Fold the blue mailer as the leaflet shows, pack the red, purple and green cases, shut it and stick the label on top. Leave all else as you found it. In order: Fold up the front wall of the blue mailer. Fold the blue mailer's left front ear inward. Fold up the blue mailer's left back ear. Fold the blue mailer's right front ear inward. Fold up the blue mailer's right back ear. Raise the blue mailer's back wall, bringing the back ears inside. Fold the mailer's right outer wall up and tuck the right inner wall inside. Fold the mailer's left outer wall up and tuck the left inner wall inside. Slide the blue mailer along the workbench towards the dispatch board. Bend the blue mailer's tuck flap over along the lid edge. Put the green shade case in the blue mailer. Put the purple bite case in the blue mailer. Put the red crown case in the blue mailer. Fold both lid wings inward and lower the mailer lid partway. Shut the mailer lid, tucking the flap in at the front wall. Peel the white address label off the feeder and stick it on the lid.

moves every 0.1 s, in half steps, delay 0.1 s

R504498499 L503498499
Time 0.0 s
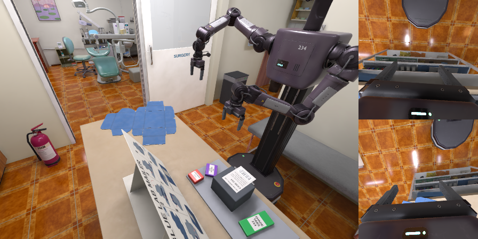C534 R537608548500600500550500413110e597511585 L581640444500600500550500414110e667613433

R504492499 L503494499
R504480501e497482497 L503482499e496480501
R504468499e495468496 L504468499e497466501
R504468499e494468498 L504468499e497466501
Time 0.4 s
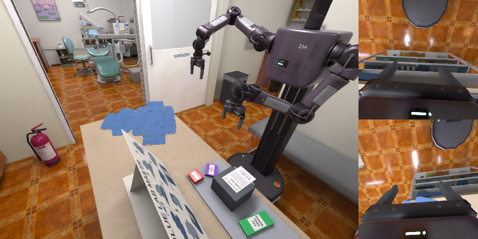C534 R537604548500600500550500413110e597507585 L581636444500600500550500414110e667609433

R504480499e494482498 L504482499e497478501
hold
hold
hold
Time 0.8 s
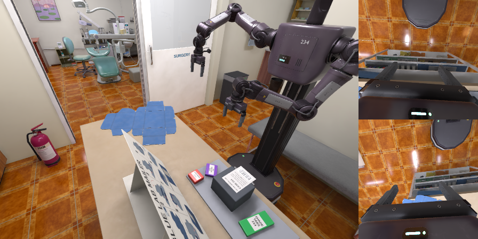C534 R537602548500600500550500413110e597505585 L582634444500600500550500414110e667607433

hold
hold
L513500454493500517500
L523502409484500531500
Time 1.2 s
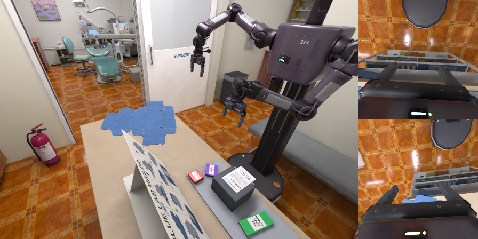C534 R537602548500600500550500413110e597505585 L582634440495600497550500414110e670608430

L530500394480500536500
L529500396480500536500
L528500398480500536500
L526498399480500536500
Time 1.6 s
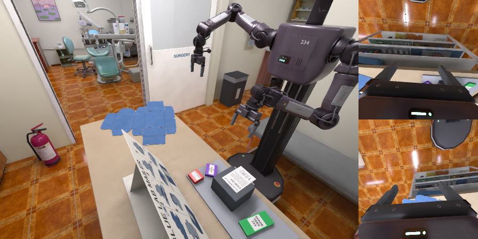C534 R537601548500600500550500413110e597505585 L588634419472595484550500413110e686610420

L526496399480502536500
L526496405481500534500
L519496441487500521500
hold
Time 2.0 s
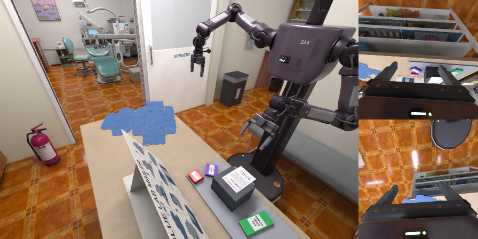C534 R538601548500600500550500413110e597505585 L593634398449581471549500413110e710608415

L501500498
hold
hold
hold
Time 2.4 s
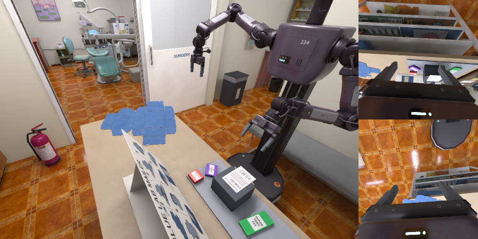C534 R537602548500600500550500413110e597505585 L593634398449581471549500413110e710608414

L507500498
L507500498
hold
hold
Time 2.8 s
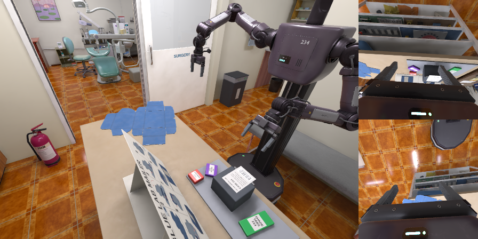C534 R537601548500600500550500413110e597505585 L594634398449581471549500413110e711608414

hold
Le499496483
Le500490466
Le499488464
Le494490467
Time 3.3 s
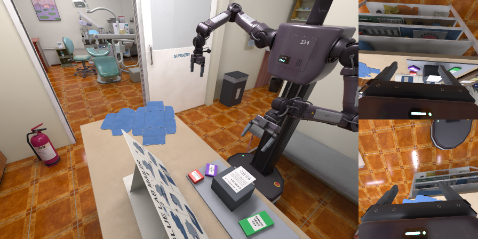C534 R537601548500600500550500413110e597505585 L594634398449581471549500413110e711606408

Le491490468
L502498501e489488467
Le486486464
Le482484463
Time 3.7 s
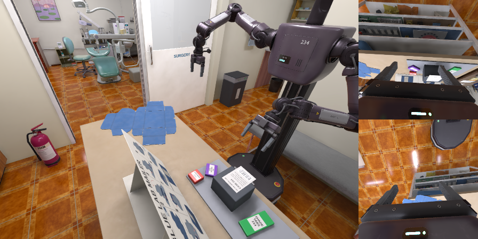C534 R537601548500600500550500413110e597505585 L594634398449581471549500413110e710603402

Le481482462
Le477480459
Le476476457
Le472470455
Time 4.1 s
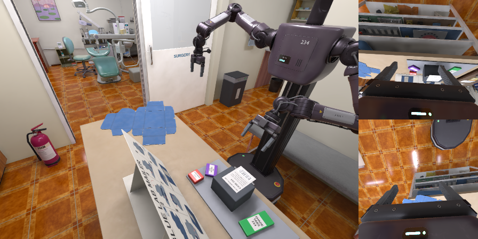C534 R537601548500600500550500413110e597505585 L594634398449581471549500413110e705597389

Le471466453
Le469460452
Le467456452
Le466454456
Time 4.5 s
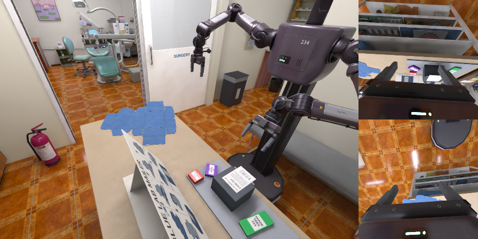C534 R537601548500600500550500413110e597505585 L593634398449581471549500413110e701590381

Le467452458
Le466448462
Le465446466
Le465446470
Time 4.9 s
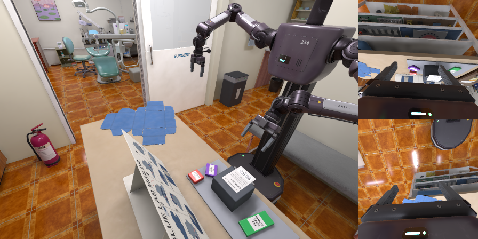C534 R537601548500600500550500413110e597505585 L594634398449581471549500413110e692575369

Le464446474
Le471456480
hold
L504500501
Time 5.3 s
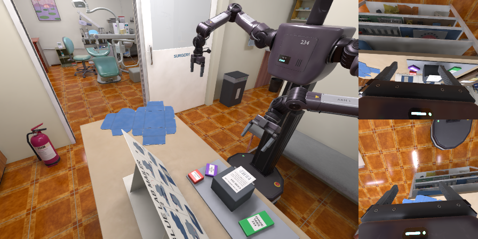C534 R537601548500600500550500413110e597505585 L593634398449581471549500413110e687567365

hold
hold
hold
B503499498
B508496494
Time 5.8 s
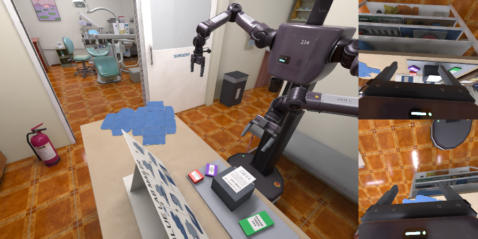C534 R537601548500600500550500413110e597505585 L594634398449581471549500413110e686567365

B515493489
B522491485
B529488481
L498500499 B534485477
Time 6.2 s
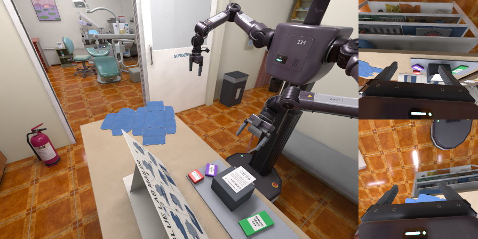C534 R532601552500600500547500412110e590505587 L582634400447581473546500411110e671567364

B538483474
B542481471
B545479468
B548478466
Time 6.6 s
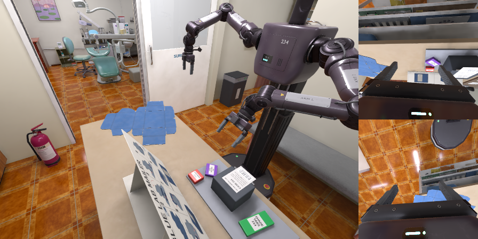C534 R518601563500600500539500408110e580505594 L555634407445581478538500408110e639567364

B549477465
B550477465
B550478466
B549478466
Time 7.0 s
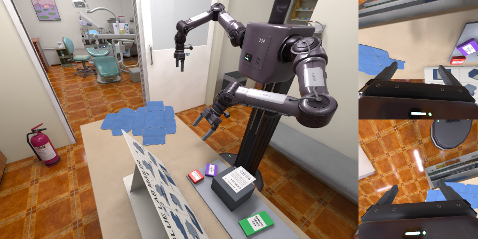C534 R502601579500600500529500404110e567505602 L522634420443581484528500404110e601567367

B546479468
B543481470
B539483472
B535484475
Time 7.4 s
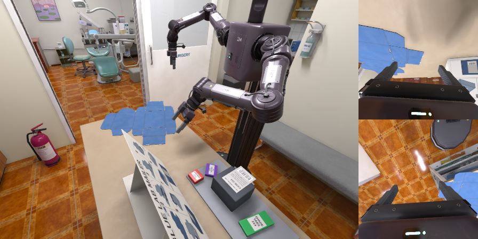C534 R490602593500600500520500402110e559505609 L497634432442581488520500402110e576567372

B529487480
B523490484
B517492488
B511495492
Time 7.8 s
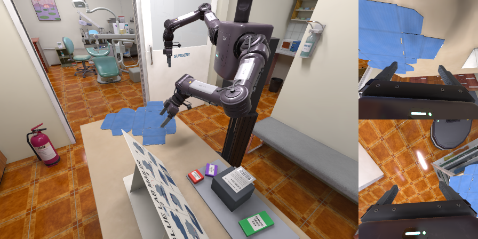C534 R483602604500600500514500401110e553505616 L478634443442581492513500401110e553567378

hold
hold
hold
hold
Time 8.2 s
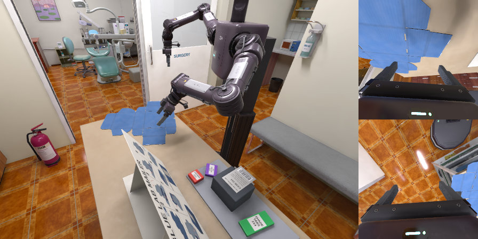C534 R482601606500600500512500401110e552505617 L475634446441581493512500401110e549567379

hold
hold
hold
R506500500500502500500
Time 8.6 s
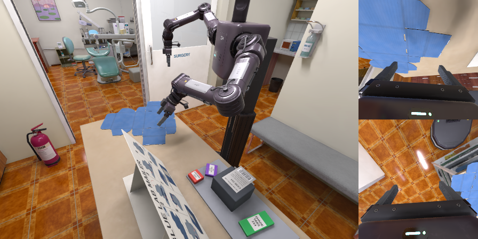C534 R481602606500600500513500401110e551505617 L475634446442581493512500401110e549567379

R508502501497506501500 L505498497
R510508501495508503500
R511516504493512502500
R511524504489516501500
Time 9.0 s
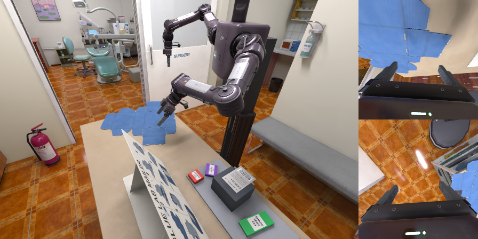C534 R482603606499600498509498400110e552507618 L475634446441581493512500401110e549567379

R512530502487518500500e511542518
R514536496485518500500e512554521
R512542487484520499500e511556518
R512548475484520499500e506558514
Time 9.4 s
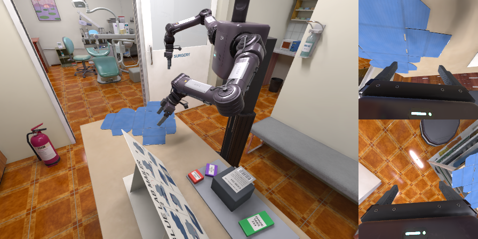C534 R484610607499599488496488401110e556516622 L475634446441581493512500401110e549567379

R508554463482520498500e502570513
R504558449478518495500e494580511
R500562435477514493500e483582507
R494562418479512493500e475584498 Le497498501
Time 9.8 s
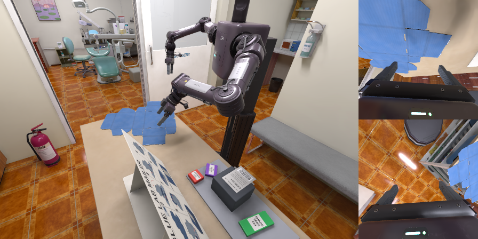C534 R485624597499596471479472406110e555534625 L475634446441581493512500401110e549567379

R489558404480508491500e465584491
R482550391482502492500e451576482
R480542378483498493500e441570475
R481536374486496491500e437564467
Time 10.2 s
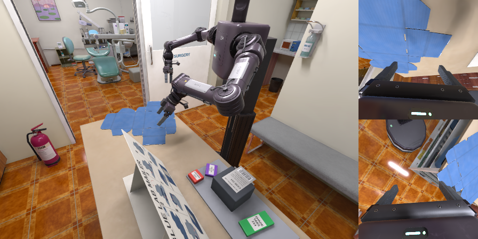C534 R482637575504590457472460413110e546550621 L475634446441581493512500401110e549567379

R479526374492492493500e425550459
R479516376495486494500e416532452
R481508383499484496500e414522446
R482504391505484497500e416510442
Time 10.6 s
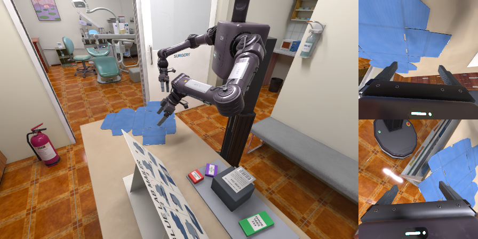C534 R477642548513587453477456413110e529558611 L475634446441581493512500401110e549567379

R483498402510482501500e417496438
R480492418513482504500e420486435
R479488433517482505500e425474432
R477488447520484509500e431466432
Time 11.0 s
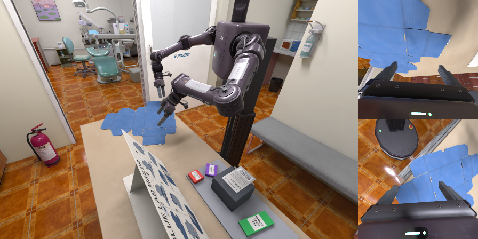C534 R473642527518591462490464407110e512555597 L475634446441581493512500401110e549567379

R473484460522486511500e443462436
R471482472522486511500e452456439
R470480482521488513500e456454440
R470478490520492515500e470456450
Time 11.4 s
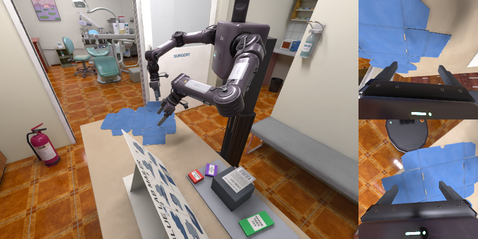C534 R467639519515596478501477403110e503548587 L475634445441581493512500401110e549567379

R470478497519494514500e475458454
R473480500517494512500e479464455
R474480502515494511500e485472462
R478482503512496510500e491478470
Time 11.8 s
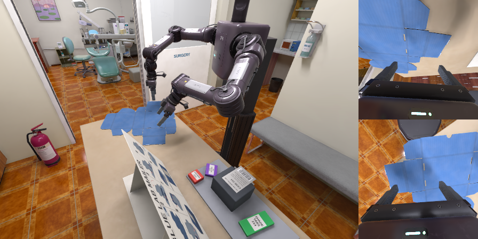C534 R459634518504600494509494401110e497537576 L475634445441581493512500401110e549567379

R487488502508498507500e492484479
R495492503e495488484
R499494502502500501500
hold
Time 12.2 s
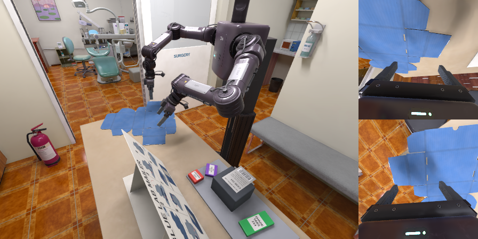C534 R456632518500600500511500401110e497534573 L475634445441581493512500401110e549567379

hold
R502500501
R503502499499500502480 L504498501500502500500
R504518489 L508504515494520494500
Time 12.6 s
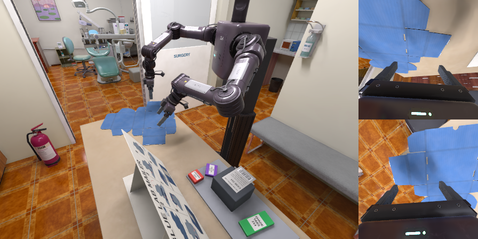C534 R456632518500600500511500401110e497534573 L475634445441581493512500401110e549567379

R507540477 L515508532485542487500
R508554469 L516510541483552482500
R506554466 L518512541483554482500
R505534478 L521512540483556482500e463492524
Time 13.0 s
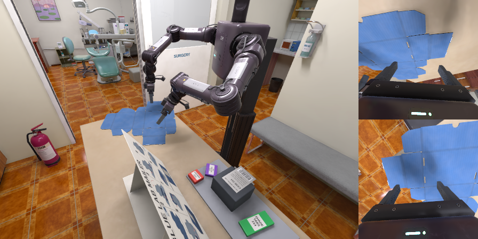C534 R457640514500600500511500401092e495539569 L478636451448585501485492402110e546567381

R504510493 L521510540483556482500
L521510540481554481500
L523512541481554481500
L521510540483554482500
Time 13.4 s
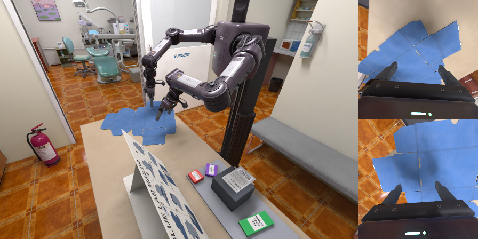C534 R457645511500600500511500401090e495542566 L482639461465593508439484423110e535566389

L519510538483554480500e446476546
L520512536483554480500e435450553
L520510536483554482500e436442557
L521510534483556482500e438438569
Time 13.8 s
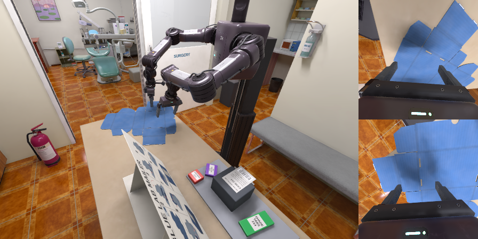C534 R457645511500600500511500401090e495542566 L486642469483598506410487457110e522557400

L521508532482554484500e444438577
L514504521487534489500e465462556
L506500508495512494500e486484523
Le496494505
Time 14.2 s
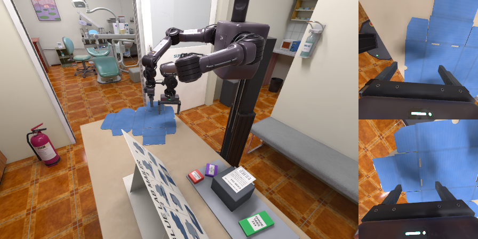C534 R457645511500600500511500401090e495542566 L489644475495600499401495489110e514548411

hold
hold
hold
hold
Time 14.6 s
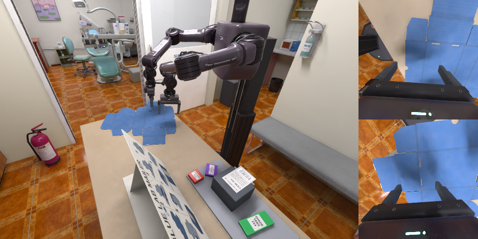C534 R457645511500600500511500401090e495542566 L489644475495600499401495489110e514547411

hold
hold
R504498499 L502498501
hold
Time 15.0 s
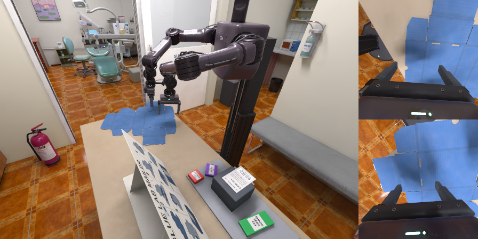C534 R457645511500600500511500401090e495542566 L489644475495600499401495489110e514548411

R504496501
hold
hold
R502534501 L502522501
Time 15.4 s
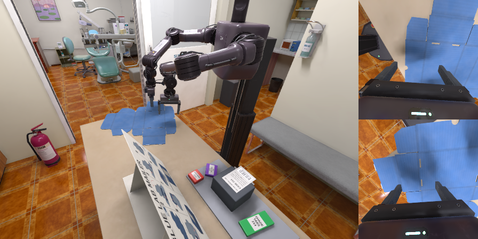C534 R457644511500600500511500401090e495541566 L489644475495600499401495489110e514548411

R501566503 L502546501499500502500
R501566503e500536475 L503554499
R502548501e499524477 L500548500
R502536501 L502530501
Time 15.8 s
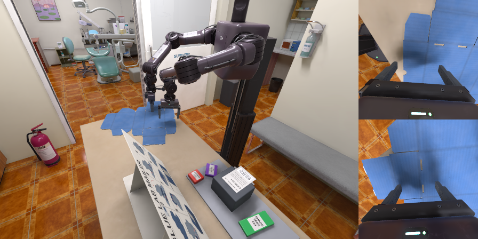C534 R457658511500600500511500401090e495548562 L489655475495600499401495489110e514553413

R504528501
R502516501
R502518501
hold
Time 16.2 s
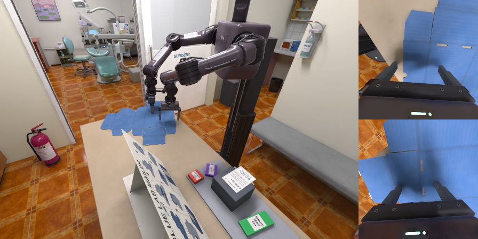C534 R457659512499600500511500401090e495550561 L489656476494600499401494489110e514554414

hold
hold
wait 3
L496500499
hold
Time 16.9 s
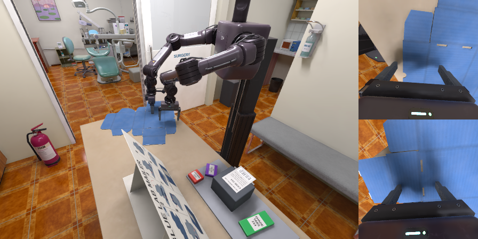C534 R457659512500600500511500401090e495550561 L489656475494600499401494489110e514554414

hold
hold
R504518501 L501508498
R506518502 L501518498500502500500
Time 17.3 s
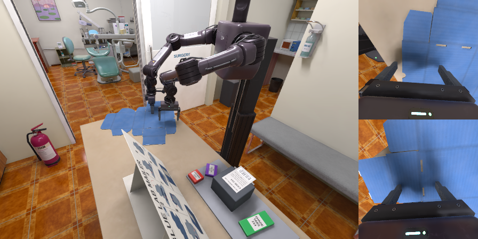C534 R457659512500600500511500401090e495550561 L489656475494600499401494489110e514554414

R508518502 L501520498
R510518503 L500514500
L494508500
L487504500
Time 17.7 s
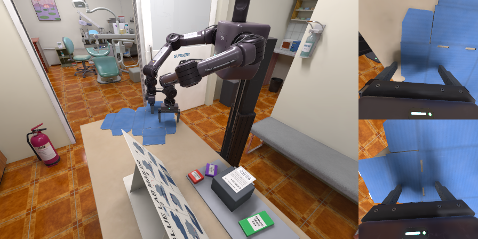C534 R457659512499600500511500401090e495550562 L489659475496600499401495490110e514556414

L482504498
L480502498
L480494498
L486484498
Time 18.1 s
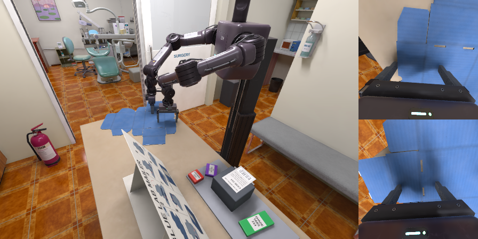C534 R457659511499600500510500401090e495550562 L486659475496600499401496490110e514556415

R511518504 L485474500
L485468501
L482464503
L479460502
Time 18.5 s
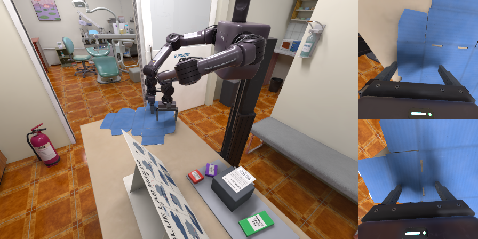C534 R457659512499600500509500400090e495550562 L485654474496600499401496491110e513553414

L470456501
L464458501
L456464501
L452470499
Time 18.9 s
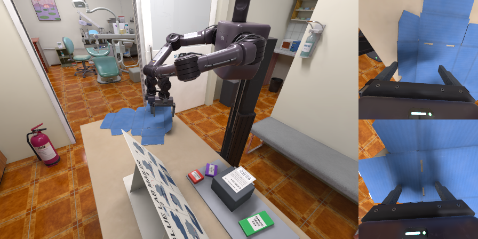C534 R457659512498600500509500400090e495550562 L479645474496600499400496491110e512548414

L448482498
L446496499
L446514498
L448532498e493510529
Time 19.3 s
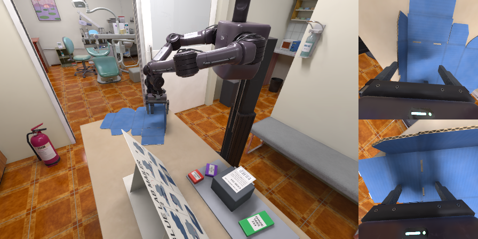C534 R457659512498600500509500400090e495550562 L469642473498600499400498491110e511547418

L453548497
L459560497
L471570499
L487574500
